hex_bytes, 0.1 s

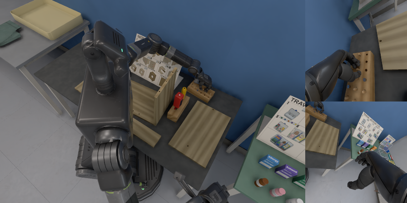R 198 718 75, 1 100 0, 87 -1 49, 74, tips 15 2 124, 21 91 125, 4 91 125, -12 92 122, -28 94 108. L 370 988 785, 0 100 0, -99 0 14, 14, tips 15 -33 124, 24 -61 125, 6 -62 125, -10 -40 66, -22 -39 59. Base. Camera 1050, 0 83 56, 100 0 0

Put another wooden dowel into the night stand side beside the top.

8008008008008008003A5800800800800800800800800800800800800800800800800800800800800800D91800800800800800800800800800800800800800800800800800800
